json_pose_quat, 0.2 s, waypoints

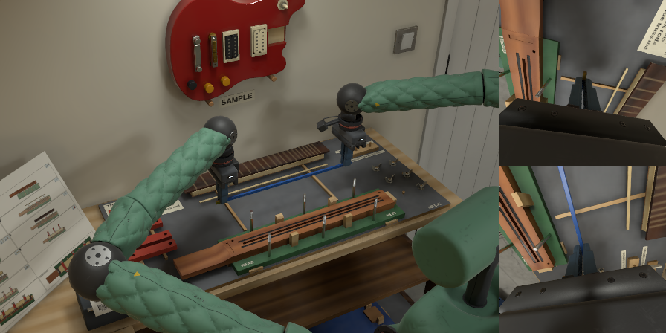R 761 -189 113, 1 0 -100, 100 0 1, 5. L 762 212 114, 1 0 -100, 100 0 1, 5. Base. Camera -478 721 1150, 74 -35 -57, -44 -90 -1
{"right": {"position": [0.761, -0.189, 0.113], "rotation": [0.003, 0.708, 0.706, 0.005], "gripper": 0.005}, "left": {"position": [0.762, 0.212, 0.114], "rotation": [0.001, 0.707, 0.707, 0.003], "gripper": 0.005}, "base": [0.000, 0.000, 0.000]}

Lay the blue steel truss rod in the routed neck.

{"right": {"position": [0.664, -0.203, 0.131], "rotation": [0.002, 0.708, 0.707, 0.002], "gripper": 0.000}, "left": {"position": [0.665, 0.198, 0.132], "rotation": [0.003, 0.709, 0.705, -0.002], "gripper": 0.000}, "base": [0.000, 0.000, 0.001]}
